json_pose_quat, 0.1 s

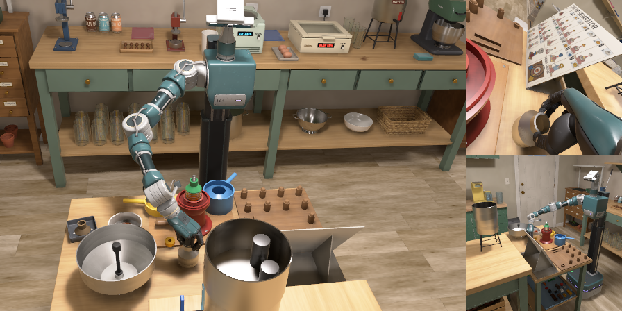R 674 -202 81, 1 0 -100, 50 87 1, 33, tips 15 22 124, 24 70 125, 7 70 125, -10 40 64, -21 39 58. Base. Camera 1783 -324 1209, -81 18 -56, 17 98 8
{"arm": {"position": [0.674, -0.202, 0.081], "rotation": [0.006, 0.258, 0.966, 0.001], "gripper": 0.033, "thumb": [0.015, 0.022, 0.124], "index": [0.024, 0.070, 0.125], "middle": [0.007, 0.070, 0.125], "ring": [-0.010, 0.040, 0.064], "little": [-0.021, 0.039, 0.058]}, "base": [0.000, 0.000, 0.000]}

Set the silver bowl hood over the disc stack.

{"arm": {"position": [0.674, -0.201, 0.096], "gripper": 0.017, "thumb": [0.016, 0.039, 0.120], "index": [0.023, 0.061, 0.123], "middle": [0.006, 0.063, 0.122], "ring": [-0.010, 0.040, 0.061], "little": [-0.020, 0.039, 0.056]}}
